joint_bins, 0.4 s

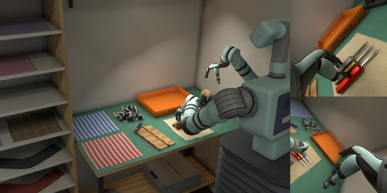R joints 47 28 -15 116 84 -146 96, 504 -169 289, 0 0 -100, 100 0 0, 81, tips 13 -10 103, 18 89 104, 3 90 105. L joints 48 4 -43 62 25 -72 68, 570 -16 30, 3 0 -100, -99 12 -3, 23, tips 13 -22 104, 18 -57 105, 3 -58 105. Torso joints 284. Base. Camera -649 1158 1013, 72 -53 -44, -59 -81 2

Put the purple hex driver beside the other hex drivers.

128 128 128 128 128 128 128 255 128 128 128 128 128 128 128 128 128 128 129 131 136 132 119 128 91 128 131 128 128 126 128 128 125 128 128 128 128 128
